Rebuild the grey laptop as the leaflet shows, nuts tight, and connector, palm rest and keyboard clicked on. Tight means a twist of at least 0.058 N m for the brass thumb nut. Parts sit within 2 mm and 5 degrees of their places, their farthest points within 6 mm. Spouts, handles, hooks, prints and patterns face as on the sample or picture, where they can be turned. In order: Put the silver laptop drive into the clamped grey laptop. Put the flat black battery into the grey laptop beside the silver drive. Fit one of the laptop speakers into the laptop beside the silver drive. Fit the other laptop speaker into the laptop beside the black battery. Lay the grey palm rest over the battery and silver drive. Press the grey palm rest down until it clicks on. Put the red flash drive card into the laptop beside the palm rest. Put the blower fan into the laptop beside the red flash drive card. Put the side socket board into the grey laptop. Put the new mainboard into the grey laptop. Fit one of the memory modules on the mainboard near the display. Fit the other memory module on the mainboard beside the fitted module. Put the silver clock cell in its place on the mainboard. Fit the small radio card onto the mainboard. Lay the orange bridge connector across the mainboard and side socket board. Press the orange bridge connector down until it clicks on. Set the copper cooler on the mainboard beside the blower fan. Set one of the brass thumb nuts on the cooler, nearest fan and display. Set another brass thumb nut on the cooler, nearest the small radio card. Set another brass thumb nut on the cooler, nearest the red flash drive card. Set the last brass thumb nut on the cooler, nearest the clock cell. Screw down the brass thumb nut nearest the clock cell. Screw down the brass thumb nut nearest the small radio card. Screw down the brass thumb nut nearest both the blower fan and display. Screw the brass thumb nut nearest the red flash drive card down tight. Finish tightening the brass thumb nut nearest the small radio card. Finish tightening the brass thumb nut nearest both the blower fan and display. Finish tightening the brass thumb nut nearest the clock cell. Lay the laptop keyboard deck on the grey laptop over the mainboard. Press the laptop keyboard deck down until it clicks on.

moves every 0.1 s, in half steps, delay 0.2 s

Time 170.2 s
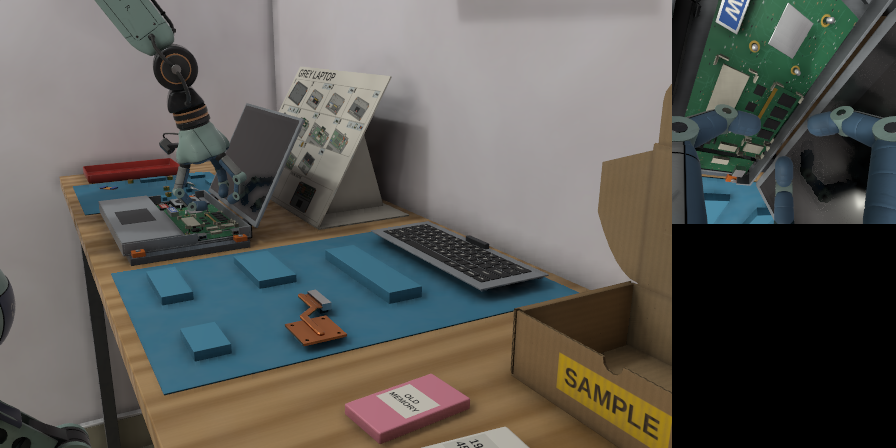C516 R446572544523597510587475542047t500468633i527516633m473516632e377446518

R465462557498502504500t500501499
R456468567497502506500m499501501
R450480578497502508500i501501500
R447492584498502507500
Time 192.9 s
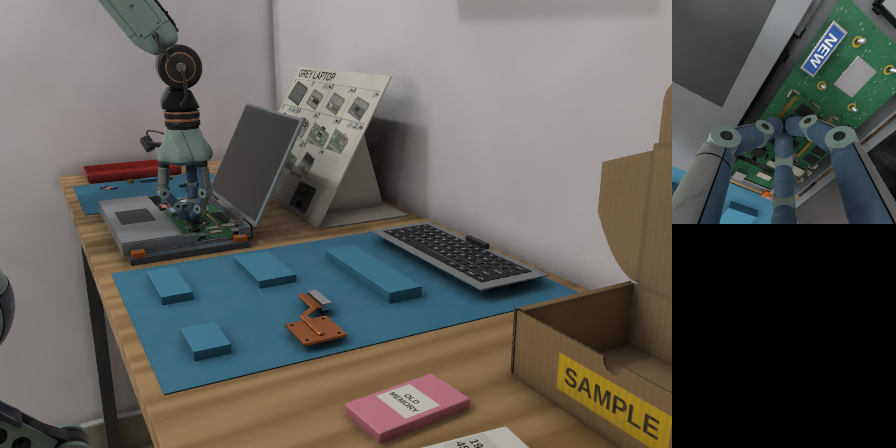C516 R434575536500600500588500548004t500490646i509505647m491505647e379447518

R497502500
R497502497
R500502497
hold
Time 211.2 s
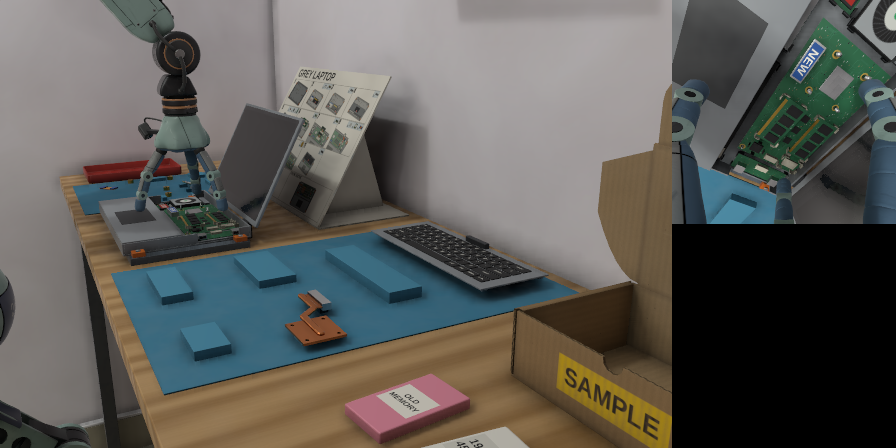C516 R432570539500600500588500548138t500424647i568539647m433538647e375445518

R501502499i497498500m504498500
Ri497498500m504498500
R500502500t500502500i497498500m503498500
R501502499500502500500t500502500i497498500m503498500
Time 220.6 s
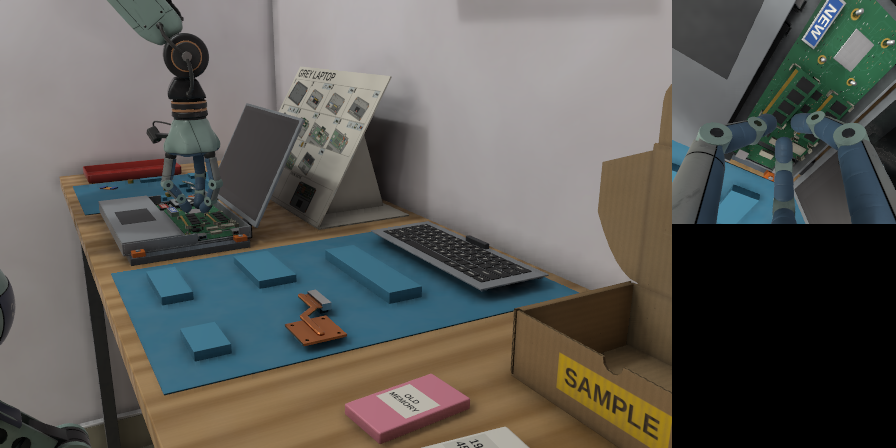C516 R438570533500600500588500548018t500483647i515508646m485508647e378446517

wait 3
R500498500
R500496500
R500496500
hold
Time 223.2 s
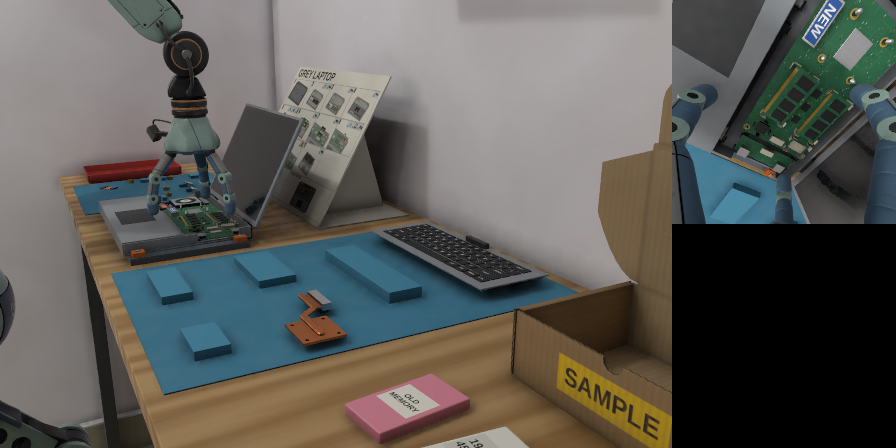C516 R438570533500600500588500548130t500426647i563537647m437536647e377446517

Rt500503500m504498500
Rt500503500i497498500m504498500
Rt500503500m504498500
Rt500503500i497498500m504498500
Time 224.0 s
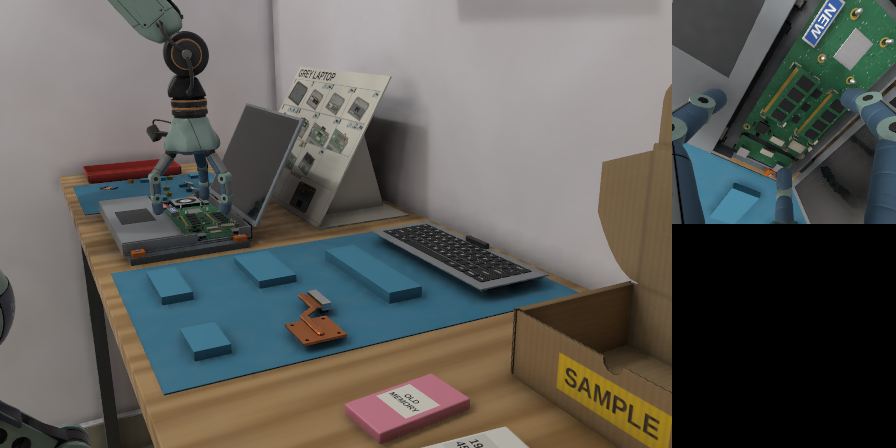C516 R438570533500600500588500548112t500434647i556532647m447531647e377446517

Ri497498500m504498500
Ri497498500m504498500
Ri497498500m504498500
Ri497498500m504498500
Ri497498500m504497500
Ri496498500m504497500
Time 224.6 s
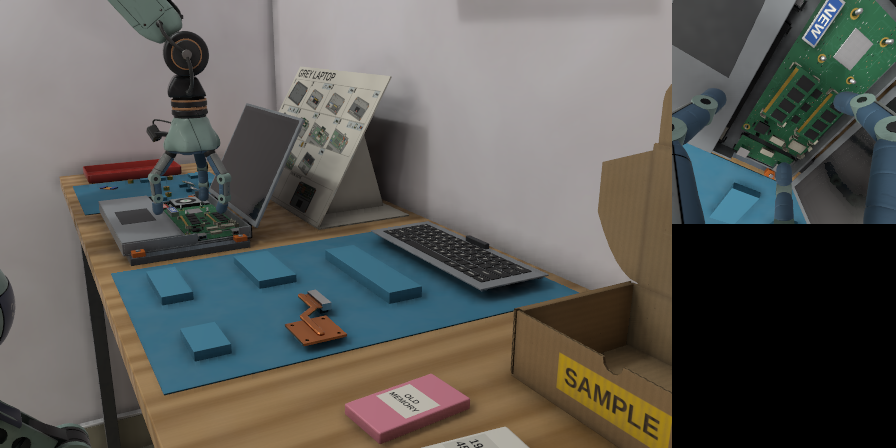C516 R438570533500600500588500548102t500433647i550529647m455526647e377446517

Rm504497500
Ri496498500m504498500
Ri496498500m504498500
Ri496498500m505498498
Ri496498500m504498497
Ri496498500m505497494
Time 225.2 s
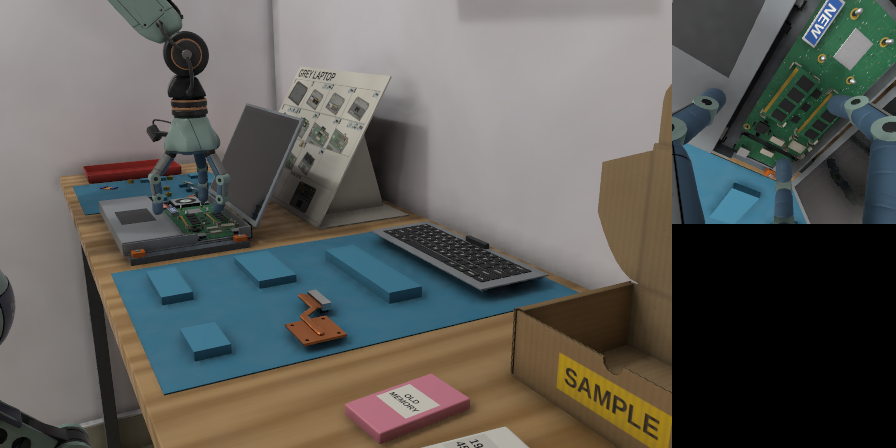C516 R438570533500600500588500548094t500433647i545526647m460523647e377446517

Ri496498500m504497494
Ri496498500m504498494
Ri496498499m504498494
Ri496497497m504498494
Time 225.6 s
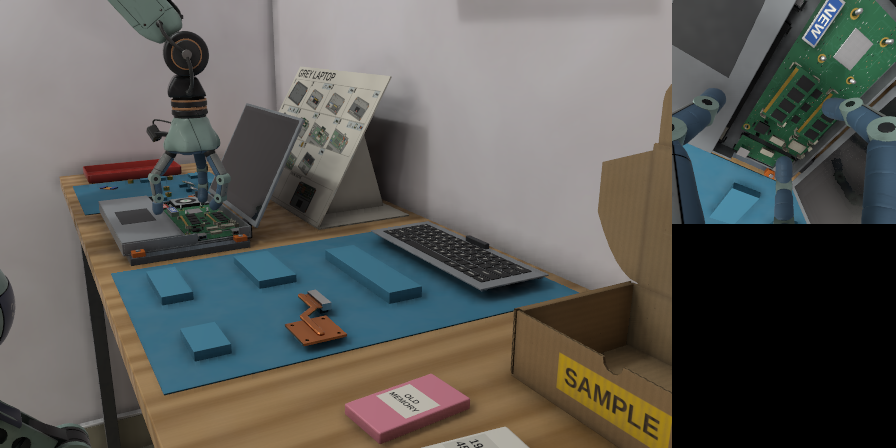C516 R438570533500600500588500548086t500433647i541524647m467519640e377446517

Ri496497495m504498495
Ri496497494m504498497
Ri496498494m504497499
Ri496498494m504497500
Ri496498494m504497500
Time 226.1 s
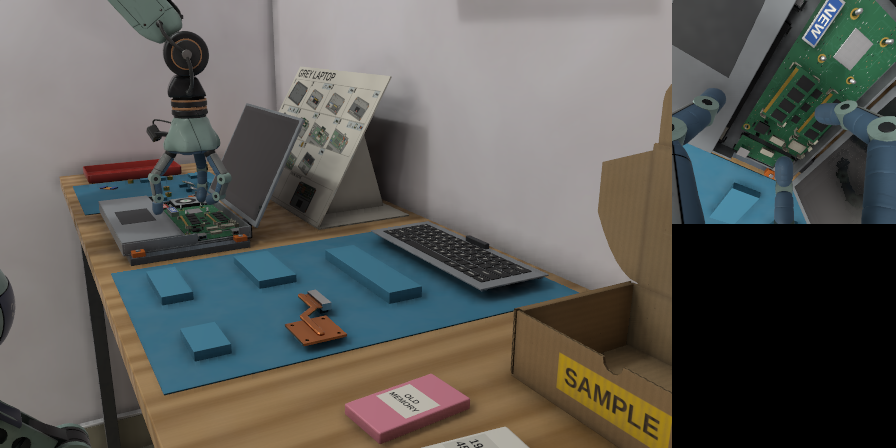C516 R438570533500600500588500548076t500433647i534519641m473516633e377446517

Ri496498494m504498500
Ri496498496m505498500
Ri496498498m505498500
Ri496498500m504497500
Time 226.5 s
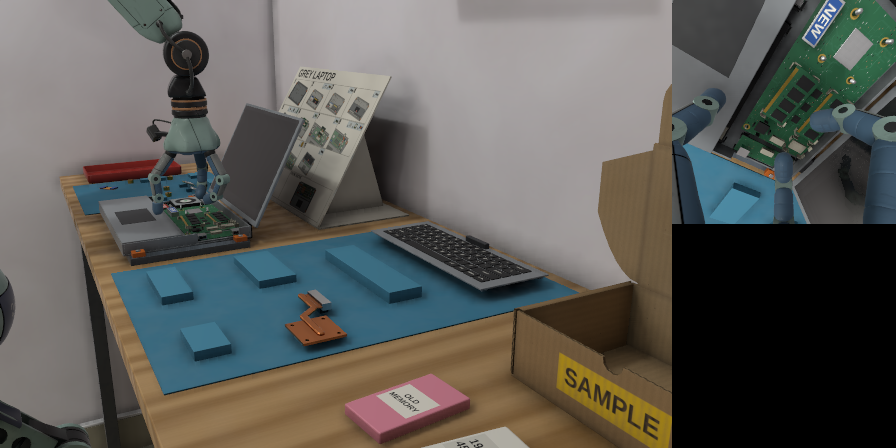C516 R438570533500600500588500548068t500433647i529516634m478512633e377446517

Ri496498500m504497500
Ri496498500m504497500
Ri496497500m505498500
Ri496497500m505498500
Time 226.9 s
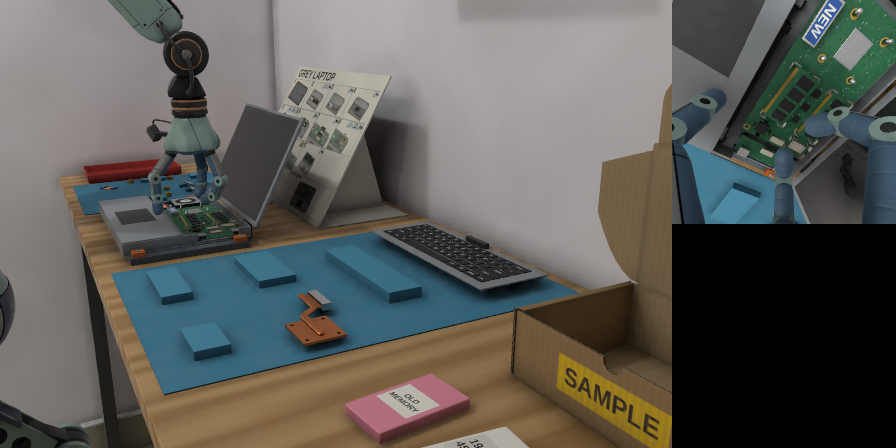C516 R438570533500600500588500548060t500433647i524514633m483509633e377446517

Rt500498500i496497500m505498500
Rt500497500i495498500m504497500
Rt500496500i495498500m504497500
Rt500496500i495498500m505497500
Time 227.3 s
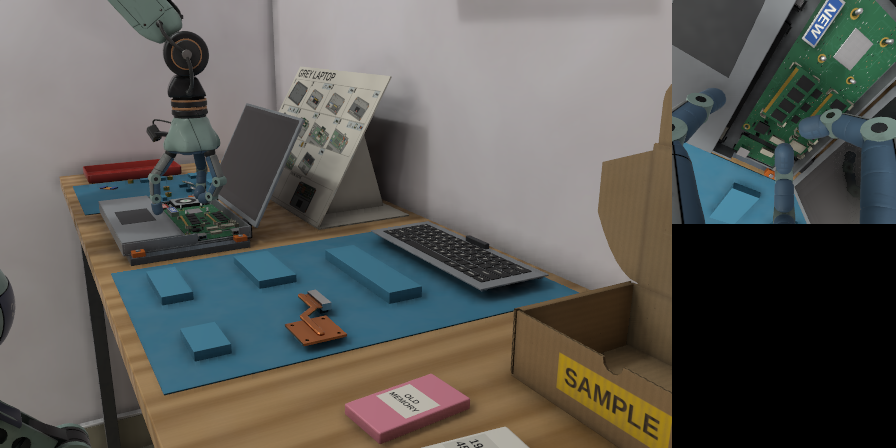C516 R438570533500600500588500548053t500432647i519511633m489507633e377446517

Rt500496500i496497500m505497500
Rt500496500i496497500m505497500
R501502501t500496500i496497500
R500504503t500497500i495497500
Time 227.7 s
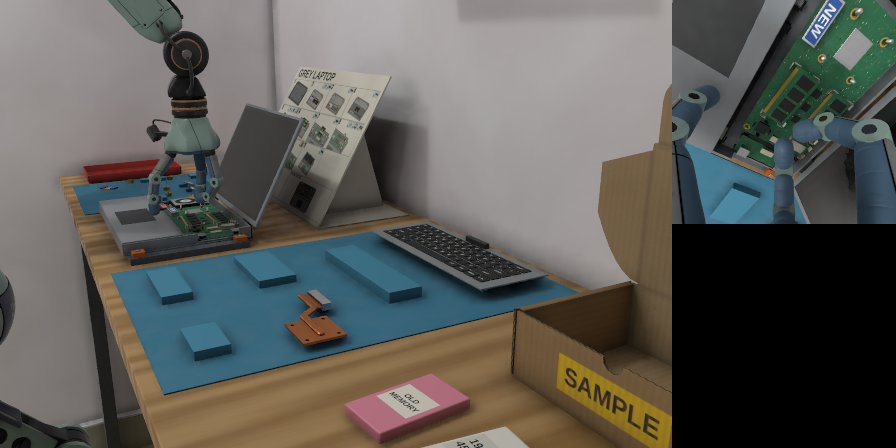C516 R438570533500600500588500548049t500426647i514508633m494503633e377446517

R497504503t500497500i495498500
Rt500497500i495497500
R499502501i495497499
R497504503i495497499
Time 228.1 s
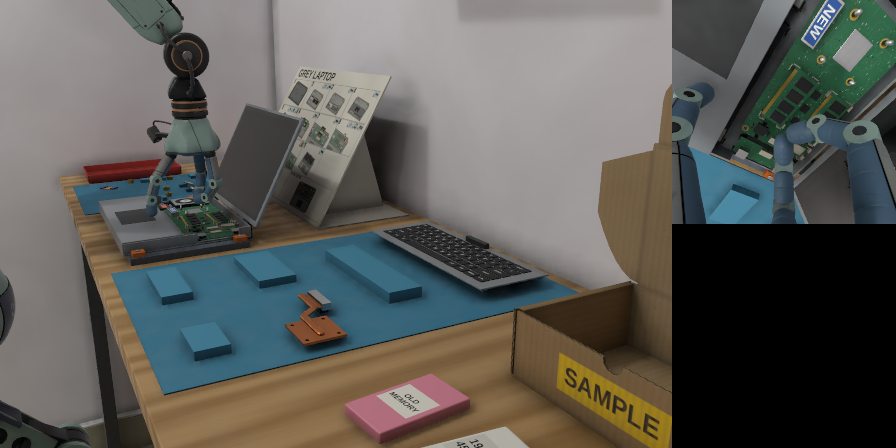C516 R438570533500600500588500548046t500421647i509505633m496502633e378446517

R497504503t500503502i497498497m504499497
R499504501t500503500i496498499m502501499
R499504501
R498504504
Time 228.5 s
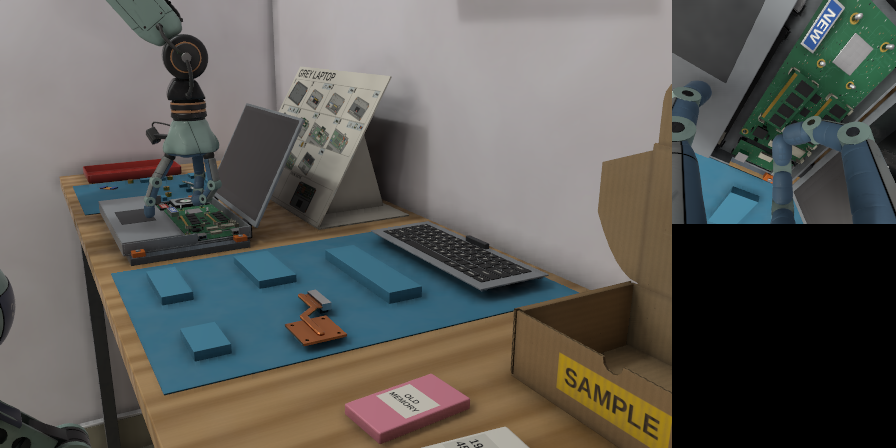C516 R437571534500600500588500548045t500421648i507503633m495501633e378446517

Rt500501499m502501499
R497502503t500501500
R497504503t500501500
R497504503t500501500
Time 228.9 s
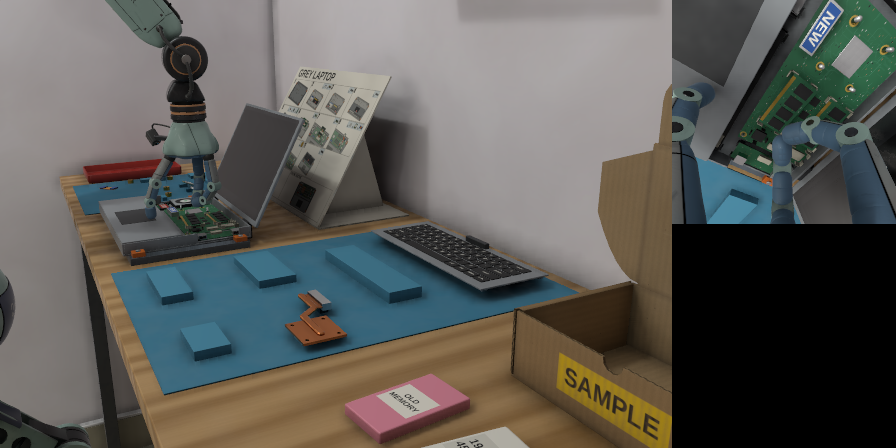C516 R437572534500600500588500548044t500424646i507503635m494501634e378446518

R499504501
R499504501
R497502503t500501500m502501499
R497502503
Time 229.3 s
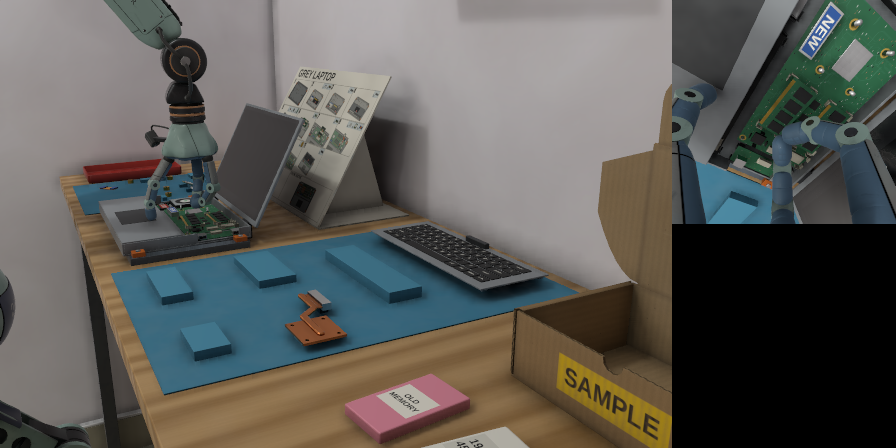C516 R436573535500600500588500548043t500425647i507503635m494501634e379446518

R500504503i498499498
R500504503
R497504503t500499500
R497504503
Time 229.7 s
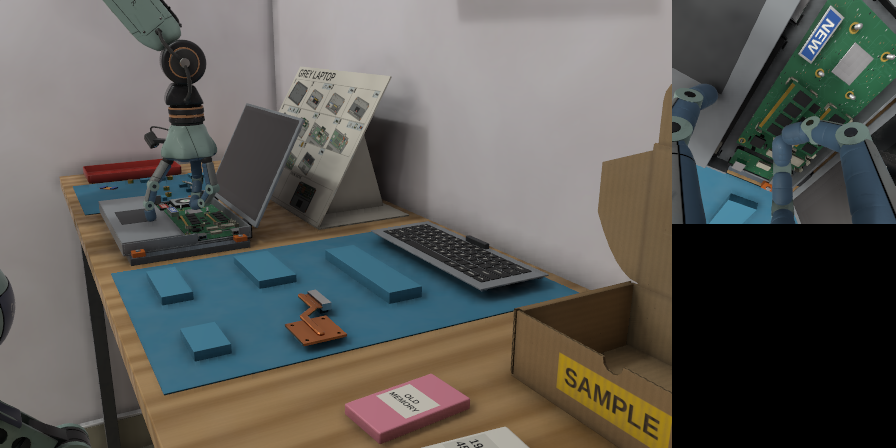C516 R436573535500600500588500548043t500425646i507503634m494501634e379447518

R497506503t500498501i497498497m503500497
R497506503t500504503i493496494m507497494
R497508503t500510504i489494491m511495491
R494510503t500512503i488494490m511495491
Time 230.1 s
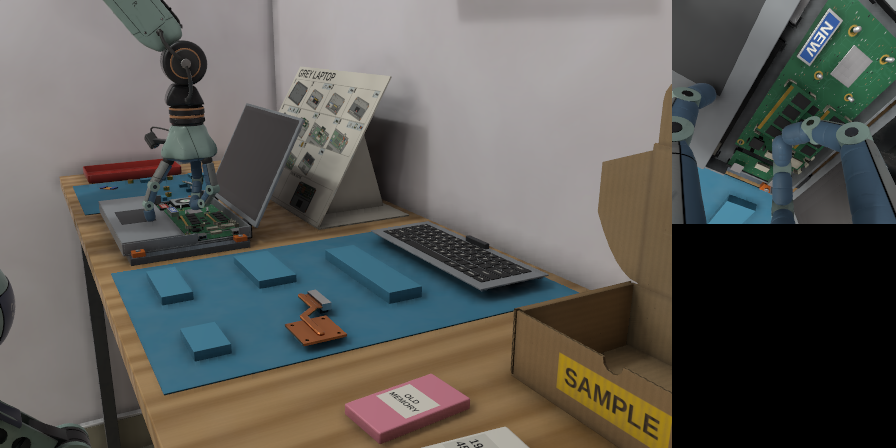C516 R436573536500600500588501548043t500424647i507503634m494501633e379447518

R496512504t500512503i489496491
R497512506i490497492
R497514506m510499493
R497516506i491498493m509500493
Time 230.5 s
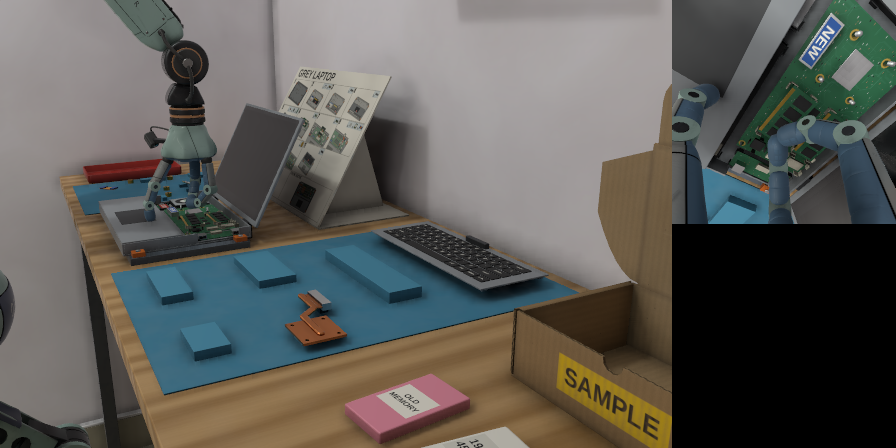C516 R435573536498600498587503549041t500427648i506499631m495496631e380447519

R497516506
R495518507505504493500i492499493
Rm508500494
R495518507
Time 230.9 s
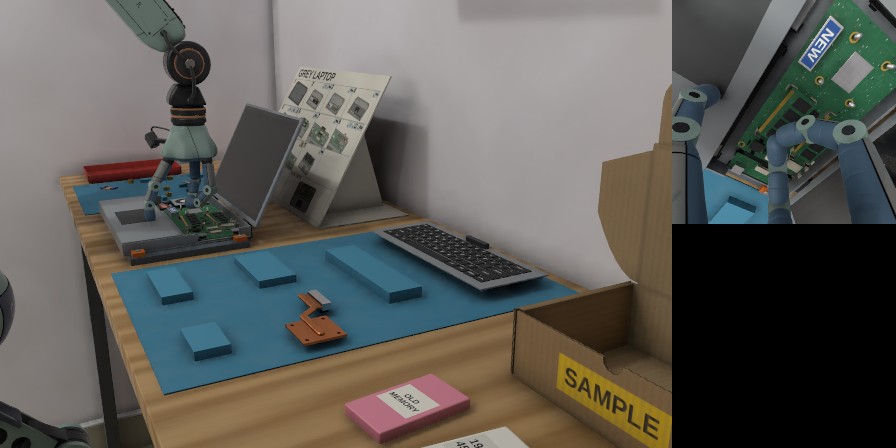C516 R435574536497600498587504549041t500427648i506498630m495496630e380447519

R494520508i493499494
R493522510m507500495
hold
R494522508i493499495m506500495
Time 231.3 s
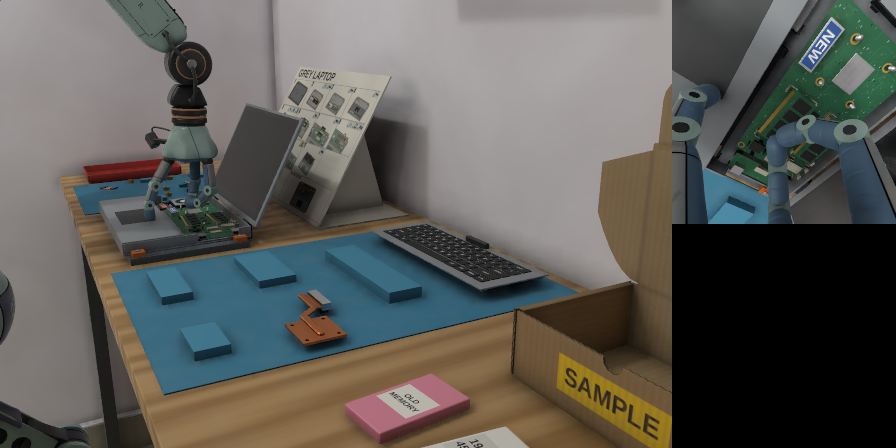C516 R435574537496600497587505550041t500427648i506498629m495496629e381448520

R494524508i494499495
R493526510
Rm505500496
R491526508
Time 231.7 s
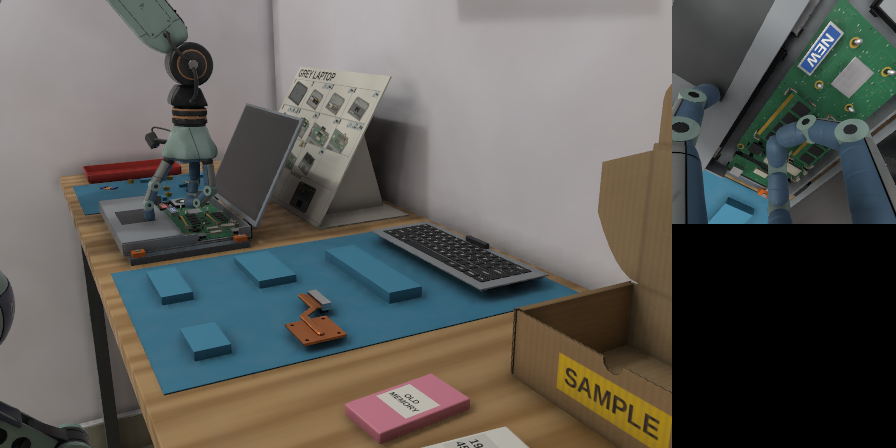C516 R434574537495600496586506550042t500426648i506498629m495496628e381448520

R491528508i495499496
R491528508
R491530508m504500497
hold
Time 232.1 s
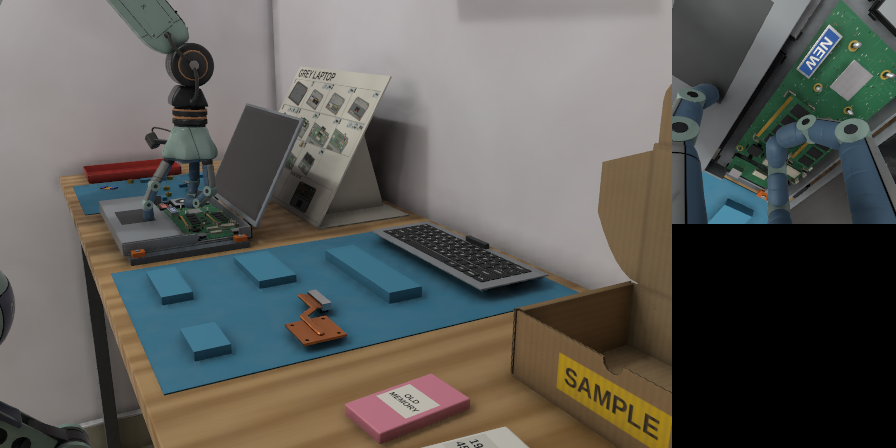C516 R434575538494600496586507550042t500426648i506498628m495495628e381448520

Ri496500496
R491528508
hold
hold
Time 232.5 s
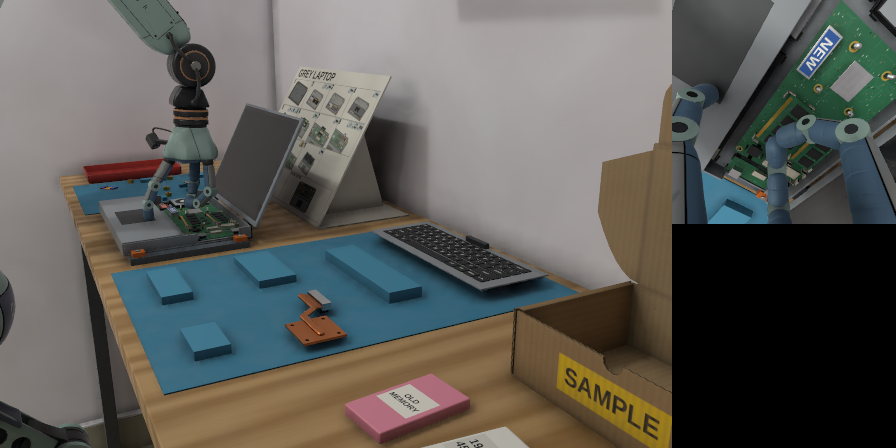C516 R434575538494600495586508551043t500426648i507498628m495495627e382448520

hold
R491526508
R491522508
R490520507
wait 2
R493520504
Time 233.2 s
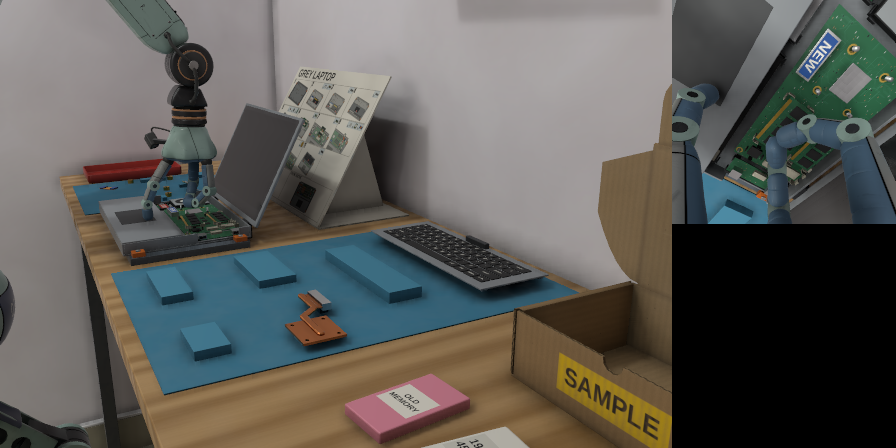C516 R433574538495600496586507550043t500426648i507498628m495495627e381448520

hold
R493520504
R493520504
R493520504
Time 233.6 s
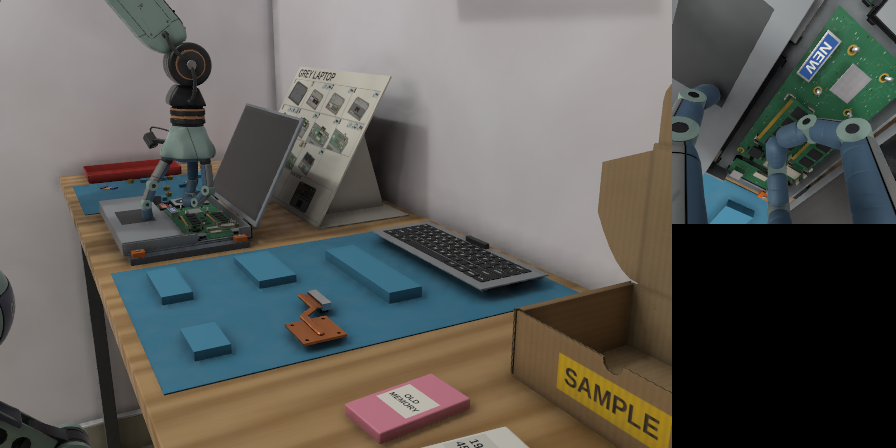C516 R433574538495600496586506550042t500427648i507498628m495495627e380448520

R491518502
hold
R497520503
R500520503
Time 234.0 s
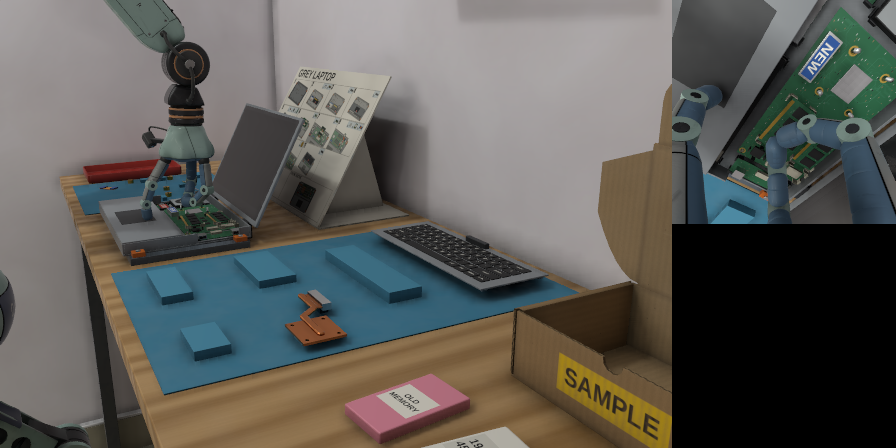C516 R433574538495600497587506550041t500429649i507498628m495495627e380447520

R503518506
R501518510
R497518511
R493518510
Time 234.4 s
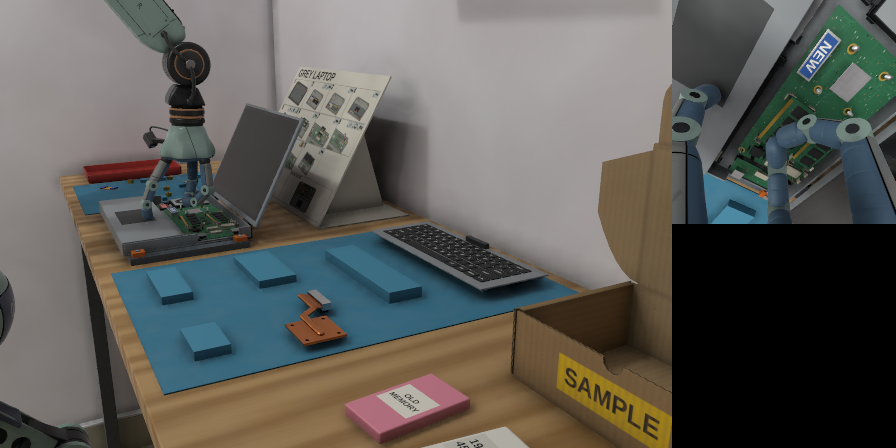C516 R433574538496600497587505549042t500426648i507498628m495495627e380448520

R491518505
R492518500
R494520500
R500520503
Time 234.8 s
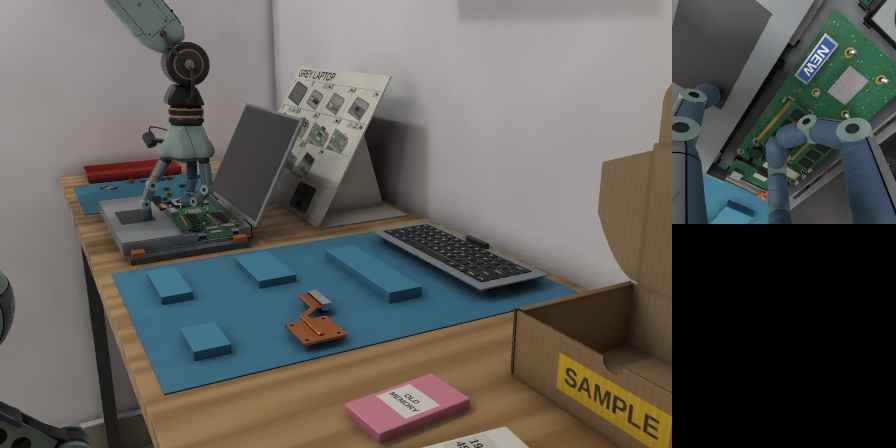C516 R433574538496600497587505549041t500428648i507498628m495495627e380447520

hold
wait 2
R497514503
R499510501t500506502i508506500m491508501
R499502501t500508502i506506499m492507500
